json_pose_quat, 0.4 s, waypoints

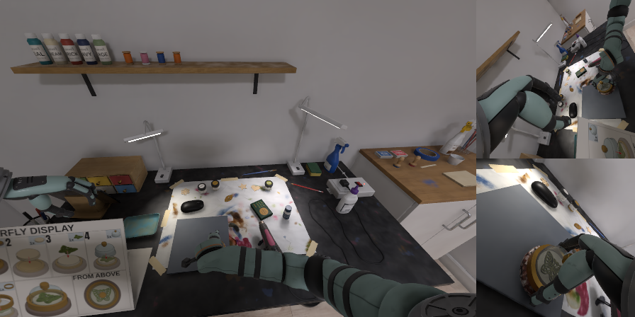R 428 -37 34, 0 1 -100, 96 -30 0, 81, tips 13 -10 103, 18 89 104, 4 90 105. L 440 241 383, 7 -16 -98, -42 89 -17, 30, tips 13 -18 105, 18 -61 105, 4 -60 105. Base. Camera 107 -24 710, 76 -24 -61, -29 -96 2
{"right": {"position": [0.428, -0.037, 0.034], "rotation": [0.003, -0.805, -0.593, -0.001], "gripper": 0.081, "thumb": [0.013, -0.010, 0.103], "index": [0.018, 0.089, 0.104], "middle": [0.004, 0.090, 0.105]}, "left": {"position": [0.440, 0.241, 0.383], "rotation": [0.017, -0.216, 0.973, -0.085], "gripper": 0.030, "thumb": [0.013, -0.018, 0.105], "index": [0.018, -0.061, 0.105], "middle": [0.004, -0.060, 0.105]}, "base": [0.000, 0.000, 0.000]}

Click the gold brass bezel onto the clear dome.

{"right": {"position": [0.419, -0.037, 0.106], "index": [0.018, 0.090, 0.104]}, "left": {"thumb": [0.013, -0.018, 0.104], "middle": [0.004, -0.060, 0.106]}}
